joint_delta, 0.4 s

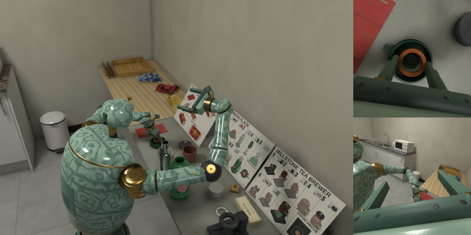R joints 115 37 -56 78 -47 87 -95, 509 -82 1267, -28 96 -7, 88 29 39, 110. L joints 87 59 -76 120 -152 97 34, 561 266 809, 42 2 -91, 5 -100 0, 59. Torso joints 171. Base. Camera -289 -1048 1908, 52 68 -51, 80 -60 1

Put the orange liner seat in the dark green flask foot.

L470497494493481472517494 B500500500
